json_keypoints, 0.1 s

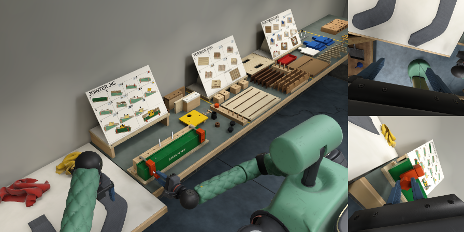R 734 55 53, 100 1 1, -1 -24 97, 26. L 599 450 274, 0 0 -100, 0 -100 0, 110. Base. Camera -220 821 1264, 60 -56 -58, -69 -72 -3
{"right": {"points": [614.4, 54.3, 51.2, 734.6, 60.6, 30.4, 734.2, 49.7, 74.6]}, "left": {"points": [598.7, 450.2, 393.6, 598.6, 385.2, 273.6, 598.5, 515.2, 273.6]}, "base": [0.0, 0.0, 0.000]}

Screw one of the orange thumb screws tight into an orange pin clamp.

{"right": {"points": [613.4, 55.3, 49.6, 733.6, 66.1, 40.3, 733.1, 44.1, 63.6]}, "left": {"points": [599.0, 449.9, 393.4, 598.8, 384.9, 273.3, 598.7, 514.9, 273.4]}}
